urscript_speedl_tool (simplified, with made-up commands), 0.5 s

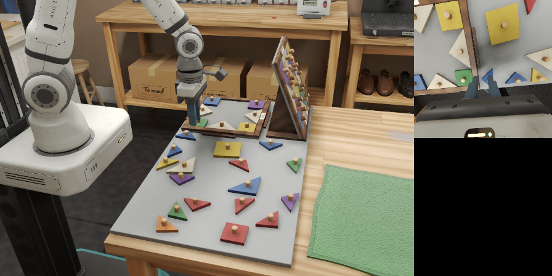R -59 535 989, 1 100 1, -31 1 -95, 22. Base. Camera 1504, -2 52 85, 100 5 0

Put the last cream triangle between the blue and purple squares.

speedl(in_tool([0.042, 0.249, 0.010, 0.00, 0.00, -0.01]), a=5)
rq_move(205)
set_base([0.000, 0.000, 0.000])
